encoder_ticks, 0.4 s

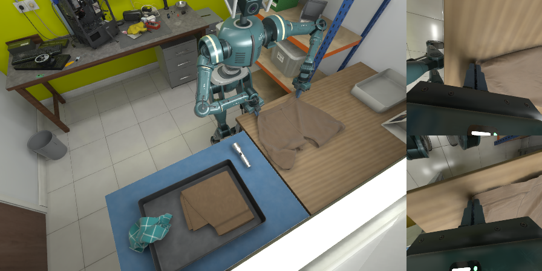R joints 52 32 -84 121 52 -73 86, 322 -9 27, 8 34 -94, -3 94 34, 3. L joints 52 81 -81 129 59 -66 -36, 327 324 34, 15 0 -99, 99 0 15, 2. Torso joints 404. Base. Camera 910 -645 1021, -50 21 -84, 44 90 -4
2644,2416,1094,3426,2640,1215,3022,3,2640,2975,1123,3519,2722,1295,1638,2,404,0,0,2048

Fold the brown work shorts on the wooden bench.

2639,2414,1091,3428,2635,1212,3027,0,2636,2976,1121,3521,2724,1294,1638,0,405,0,0,2048
